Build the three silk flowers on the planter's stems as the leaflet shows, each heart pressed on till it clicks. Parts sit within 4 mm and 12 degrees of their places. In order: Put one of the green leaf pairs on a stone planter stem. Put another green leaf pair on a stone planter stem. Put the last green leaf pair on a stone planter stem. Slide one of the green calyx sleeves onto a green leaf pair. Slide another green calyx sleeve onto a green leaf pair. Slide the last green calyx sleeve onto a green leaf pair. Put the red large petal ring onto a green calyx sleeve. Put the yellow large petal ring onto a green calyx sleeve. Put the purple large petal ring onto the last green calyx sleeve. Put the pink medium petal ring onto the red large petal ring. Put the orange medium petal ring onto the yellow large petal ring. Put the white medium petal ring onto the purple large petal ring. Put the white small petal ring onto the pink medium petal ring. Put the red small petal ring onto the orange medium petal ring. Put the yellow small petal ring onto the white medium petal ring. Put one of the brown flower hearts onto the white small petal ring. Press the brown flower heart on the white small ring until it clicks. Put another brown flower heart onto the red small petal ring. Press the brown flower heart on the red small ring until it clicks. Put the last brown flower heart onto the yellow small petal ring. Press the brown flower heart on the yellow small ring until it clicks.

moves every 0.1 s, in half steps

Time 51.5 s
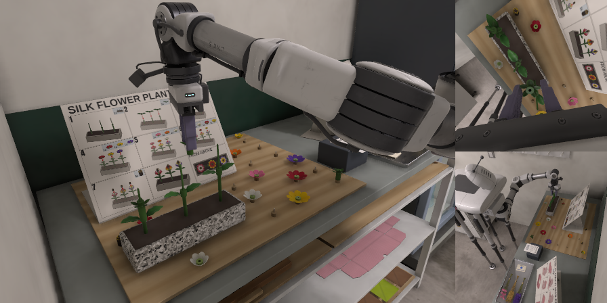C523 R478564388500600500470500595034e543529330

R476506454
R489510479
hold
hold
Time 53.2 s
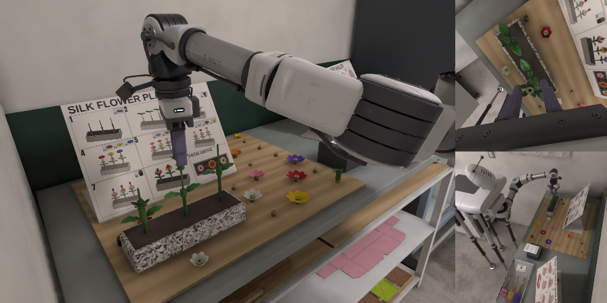C523 R475570382500600499470501595034e543532327

R500544500
R500546500
R500544500
R500536500500500500510
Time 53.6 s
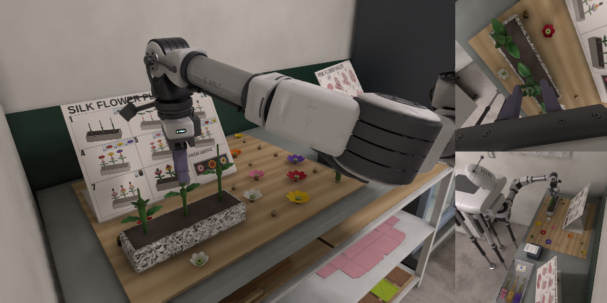C523 R475579382500600499470501595034e543537325

R500522500
hold
hold
hold
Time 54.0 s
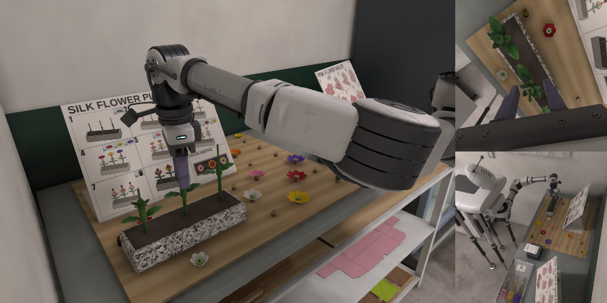C523 R475581382500600499470501595044e543538325

hold
R500498500
R500486500
R500470500
R501450502
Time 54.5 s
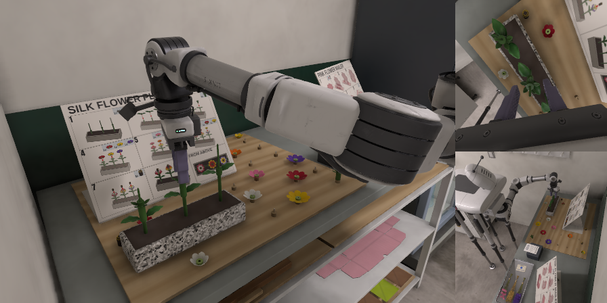C523 R475576382500600499470501595044e543536325

R504438503
R515436508500502500500
R535446516501506497500
R560468530501508497500
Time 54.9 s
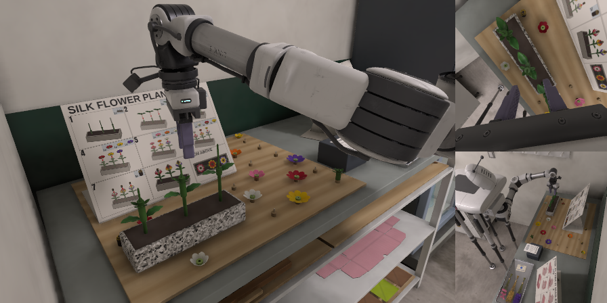C523 R480564384501600500472501596044e544530327

R583490543500512496500
R592506547502514495500e518494482
R592516547501516493500
R592524547501516493500
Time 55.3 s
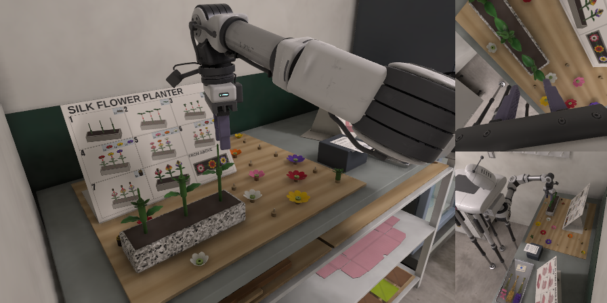C523 R499566394504600499483501598044e548529323

R592528547501518493500
R594532546503518492500
R592532547503518492500
R592532547501518493500
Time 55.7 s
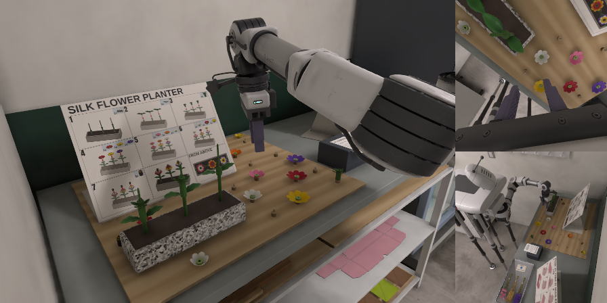C523 R519572404509600500495501600044e548532322

R592532547501520493500e488506511
R592532547501520493500
R591532545501518493500
R591532545501518493500
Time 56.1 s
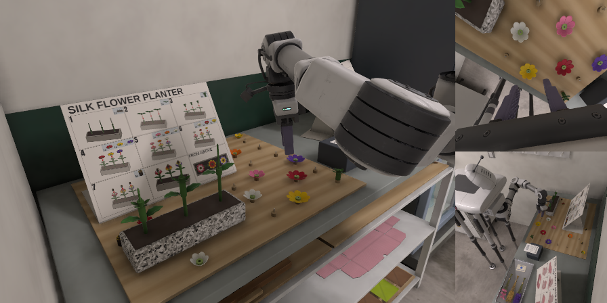C523 R538579414513599498510501600044e544533325

R589532546499518494500
R589532546499518494500e470500542
R589532546501516493500e469500550
R588534545499516494500e467498558
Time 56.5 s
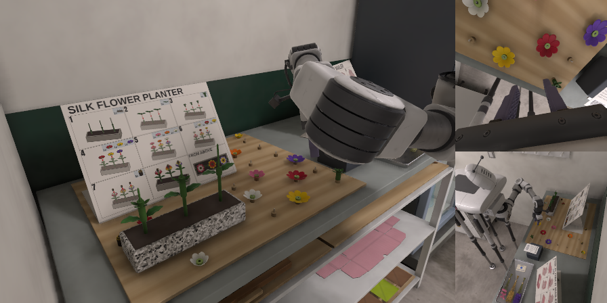C523 R557586423517599496522501598044e538534335

R587538543499514494500
R585542542499514494500
R578544538500512496500
R558542531
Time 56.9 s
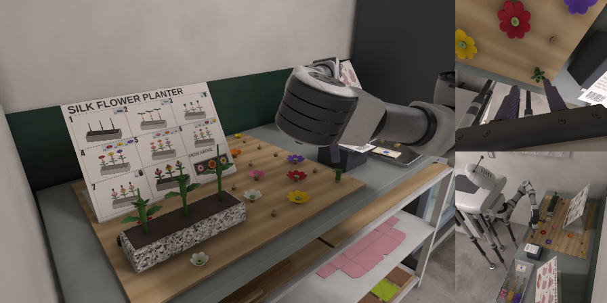C523 R575595432519598493531501595044e531534350

R537536519
R515522508
R504508503
hold
hold
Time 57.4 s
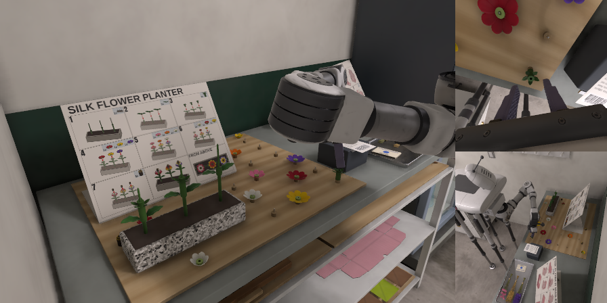C523 R578599433519598493531500595044e529535355

R499516498
R499534498
R500542500
R500538500
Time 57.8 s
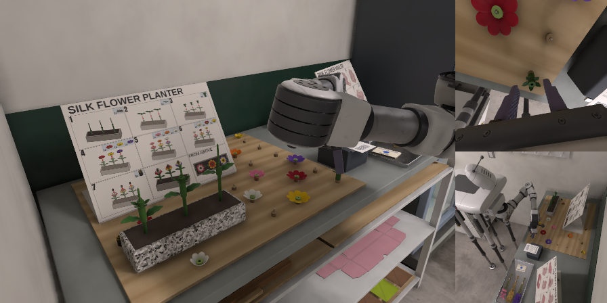C523 R578604433519598493531500595044e528538356

R500524500
R500508500500500500500
R500500500
R500498500500500500497
R500500500500500500496
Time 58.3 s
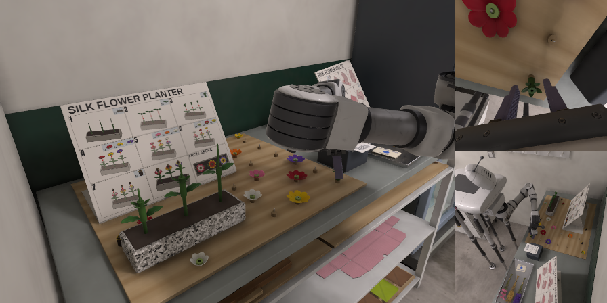C523 R578607433519598493531500595044e527539356

hold
R500500500
hold
R500500500500500500497
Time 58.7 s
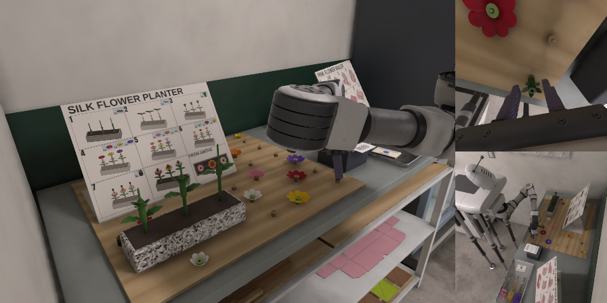C523 R578607433519598493531500595037e527540356

hold
R500500500500500500497
hold
R500500500500500500497
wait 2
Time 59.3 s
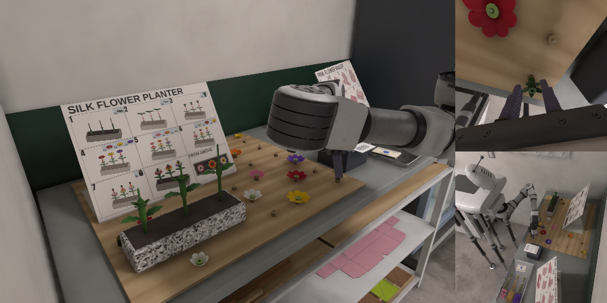C523 R578607433519598493531500595034e527540356

R500496500
R500484500
R496468497
R479454490
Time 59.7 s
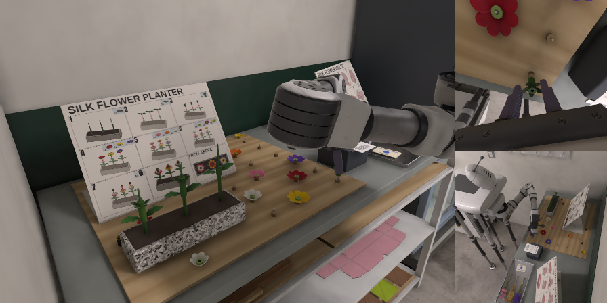C523 R578604433519598493531500595033e528538355

R461444482
R440440470e526482437
R425442464
R416446460
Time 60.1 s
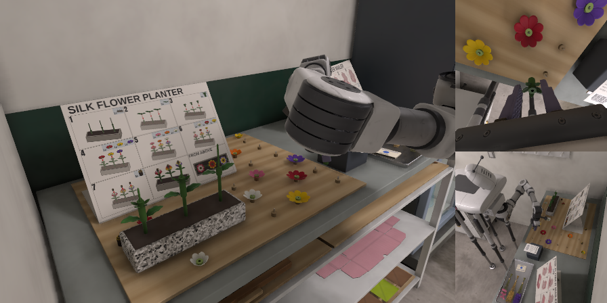C523 R564590427520598493531500595033e533535344

R414450459
R414452459
R414452459e524492463
R412454460e523484470
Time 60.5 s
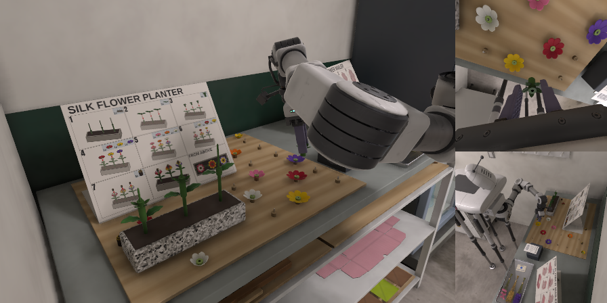C523 R545580418520598493531500595033e538535333

R411454458e528462476
R412454460e527460482
R414454459e517476489
R413456457e507490496
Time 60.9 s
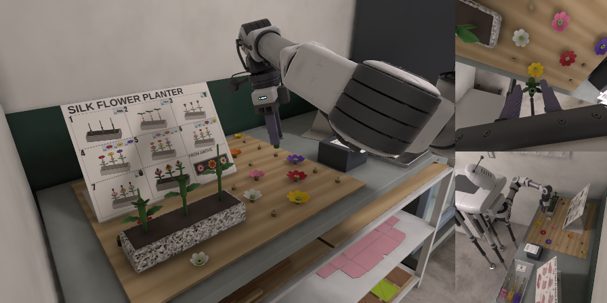C523 R526570409520598493531500595033e543529329

R411456458e504486503
R411458458e511464508
R411460458e507462514
R411464458e497478520
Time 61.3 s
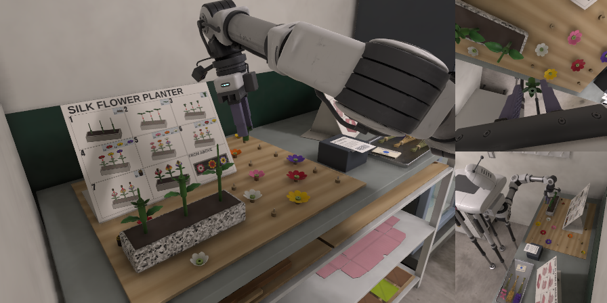C523 R507561400520598493531500595033e545524330

R413472462e487494523
R431490470e487502518
R453506479
R478510491
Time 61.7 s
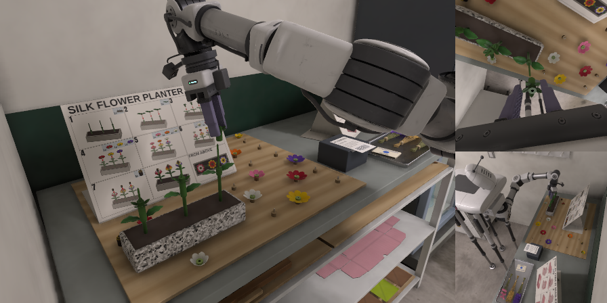C523 R495559394520598493531500595033e542524334

R492504497
hold
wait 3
R501502502
R501504502
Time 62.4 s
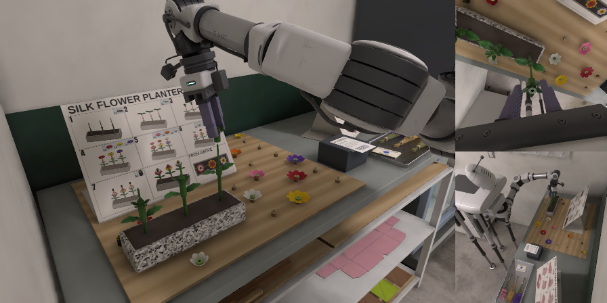C523 R494559394520598493531501595033e542524334

R501506502
R500508500
R500510500
R500512500
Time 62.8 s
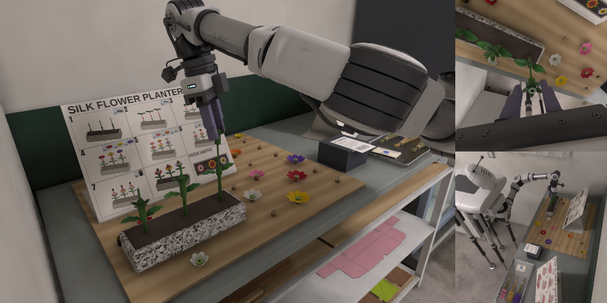C523 R494561394520598493531501595033e542525334

R500510500
hold
hold
hold
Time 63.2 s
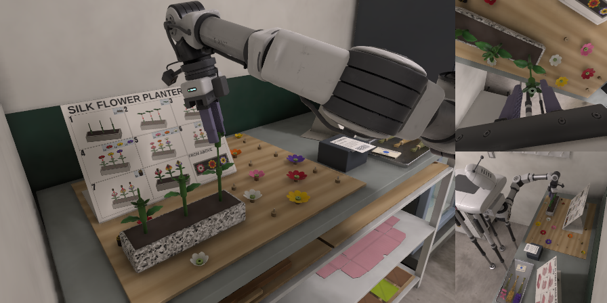C523 R494562394520598493531501595033e542525333

R500516500
R500532500
R500544500
R500544500
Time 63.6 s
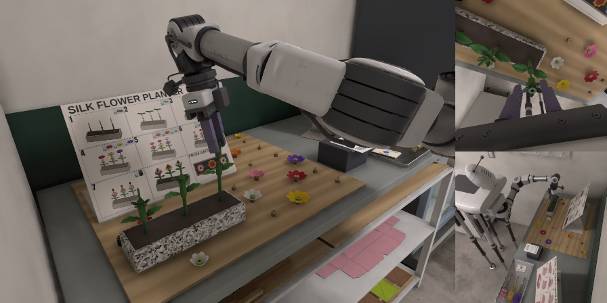C523 R494569394520598493531501595034e541528332

R500542500
R500536500500500500511
R500522500
R500508500
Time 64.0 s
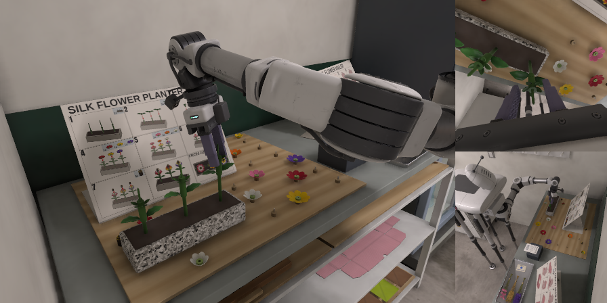C523 R494575394520598493531501595042e541532331

hold
R500498500
R500484500
R500468500
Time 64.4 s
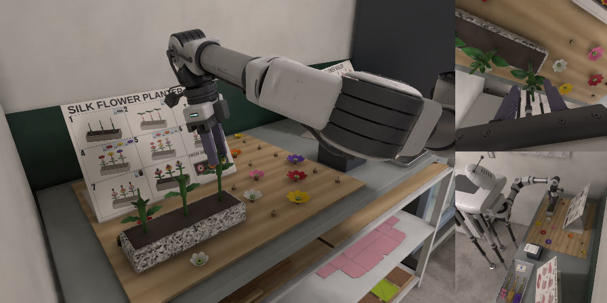C523 R494573394520598493531501595044e541531331

R500448500
R504438503e505466513
R523454518501500502500e508470507
R542482534502496504522e508482498
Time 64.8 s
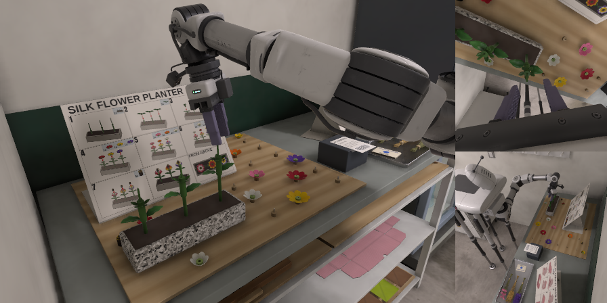C523 R497563397519598493531501595044e542526333

R560514548502494504500e509494491
R572534557501492506500
R577544562502490508500
R577546562502490508500
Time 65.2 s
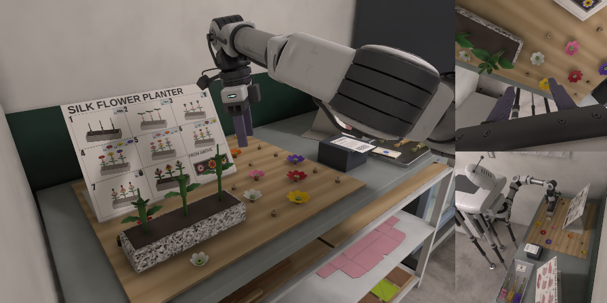C523 R512570409514599495525501597066e543525331

R574550561504488507500
R574552561505488509500
R574552561503488510500e491494518
R573554559502490508500e478512527
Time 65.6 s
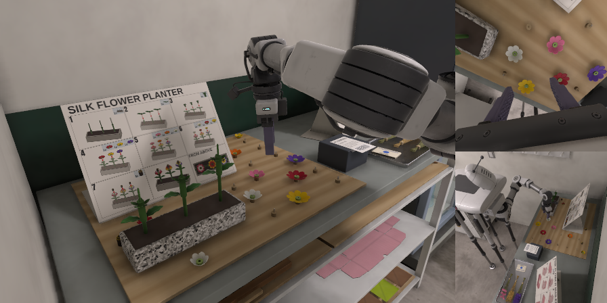C523 R528581421507600498516501599066e542525333

R570556558502490508500e466530535
R570558558502490508500e466526542
R570560556502490508500e470508551
R565560552501492506500
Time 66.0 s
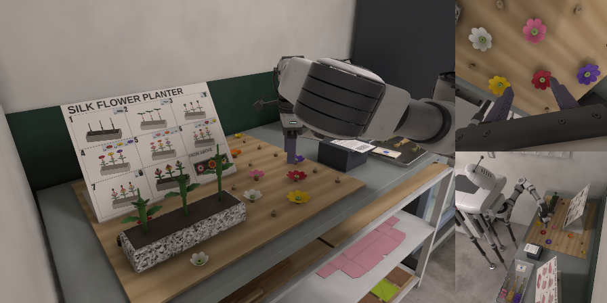C523 R543594433501600499509501600066e535529343

R548554536502496504500
R529544521501498502500
R513526511
hold
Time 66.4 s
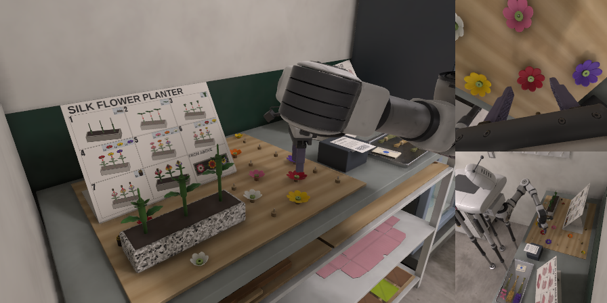C523 R549602438499600499508501600066e532530350

R500500500
hold
R500502500
R500518500
